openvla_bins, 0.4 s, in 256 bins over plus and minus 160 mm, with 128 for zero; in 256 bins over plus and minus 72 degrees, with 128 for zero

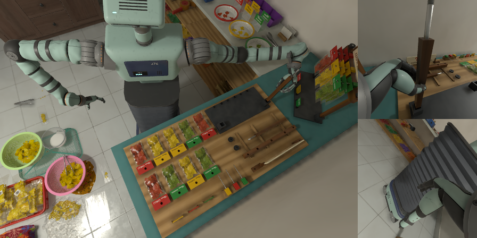R -539 -94 1153, -5 42 91, 82 -50 27, 81, tips 13 -10 103, 18 89 104, 3 90 105. L 539 -163 945, -67 60 45, -51 -80 31, 14, tips 12 -26 104, 18 -51 105, 4 -52 105. Base. Camera 1749, 4 -41 -91

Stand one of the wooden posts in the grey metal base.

128 128 128 128 128 128 255 128 128 128 128 128 128 128 128 128 128 131 135 128 128 128 0 128 128 128 128 128 128 128 128 128 128 128 128
